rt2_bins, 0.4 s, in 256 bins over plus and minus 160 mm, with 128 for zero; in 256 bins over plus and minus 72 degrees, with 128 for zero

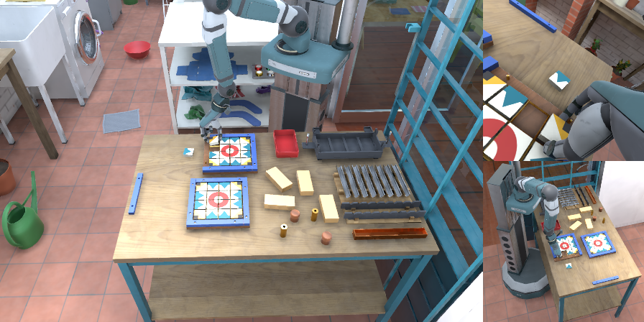R 386 -184 40, 5 29 -95, 55 -80 -22, 23, tips 15 19 125, 15 69 125, 7 44 65. Base. Camera 1339 546 1067, -61 -38 -70, -52 85 0

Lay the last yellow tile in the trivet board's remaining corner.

0 128 128 127 128 128 128 189 127 120 129 127 136 129 128 128 128 128 128 128
